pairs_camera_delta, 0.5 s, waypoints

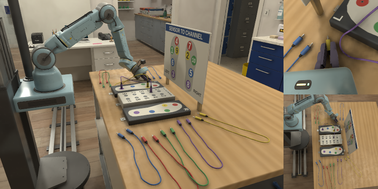R 40 -91 1347, 74 65 -17, -50 36 -79, 11. Base. Camera 480, 0 -91 -41

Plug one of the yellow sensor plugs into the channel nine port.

position x=-21 y=-107 z=-100 rotation rx=+16.1 ry=-1.8 rz=+25.6 grip=-11
